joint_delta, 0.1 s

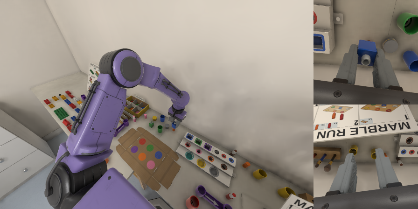R joints 170 -20 -29 112 48 -83 -22, 417 -339 319, 0 1 -100, -18 98 1, 33. L joints 137 8 15 96 -9 -53 31, 529 191 117, 0 1 -100, 10 99 0, 28. Torso joints 714. Base. Head 35 42. Camera 119 48 657, 61 43 -67, 57 -82 0

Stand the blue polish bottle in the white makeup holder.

R500501500500500499500500 L448409542426545493572474 B500500500 E499500
